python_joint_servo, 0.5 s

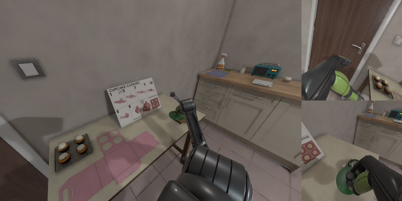R joints -6 34 55 116 15 -95 61, 302 -640 103, 46 -1 -89, -5 -100 -1, 8, tips 15 31 123, 17 64 125, 6 45 63, -10 42 56, -22 42 51. L joints 4 25 46 137 71 -86 50, 387 315 246, 46 -75 -46, -88 -44 -16, 96, tips 15 12 123, 21 -106 124, 4 -106 125, -13 -107 122, -28 -104 102. Torso joints 370. Base. Head -51 31. Camera 76 -71 562, 54 -67 -51, -78 -63 0
right.servo_j([-0.098, 0.586, 0.954, 2.024, 0.259, -1.653, 1.067])
right.gripper.move(0.008)
right.move_thumb(0.015, 0.031, 0.123)
right.move_index(0.017, 0.064, 0.125)
right.move_middle(0.006, 0.045, 0.063)
right.move_ring(-0.010, 0.042, 0.056)
right.move_little(-0.022, 0.042, 0.051)
left.servo_j([0.078, 0.442, 0.810, 2.390, 1.247, -1.504, 0.867])
left.gripper.move(0.096)
left.move_thumb(0.015, 0.012, 0.123)
left.move_index(0.021, -0.106, 0.124)
left.move_middle(0.004, -0.106, 0.125)
left.move_ring(-0.013, -0.107, 0.122)
left.move_little(-0.028, -0.104, 0.102)
torso.move(0.370)
base.move(0.000, 0.000, 0.000)
head.move(-0.893, 0.538)

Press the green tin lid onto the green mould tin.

right.servo_j([-0.064, 0.669, 0.981, 1.760, 0.201, -1.517, 1.085])
right.gripper.move(0.000)
right.move_thumb(0.017, 0.049, 0.118)
right.move_index(0.019, 0.046, 0.118)
right.move_little(-0.021, 0.041, 0.052)
head.move(-0.891, 0.539)
